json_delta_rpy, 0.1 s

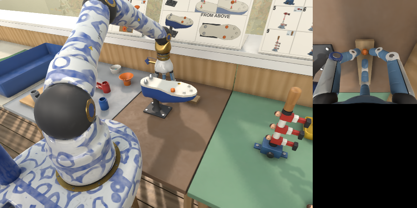R 624 83 42, -1 2 -100, 86 -52 -1, 25, tips 0 -21 146, 18 10 146, -18 10 147. Base. Camera -114 -328 589, 67 42 -61, 49 -87 -7

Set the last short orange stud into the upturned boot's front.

{"arm": {"position": {"x": 0.2, "y": 0.4, "z": -2.8}}}
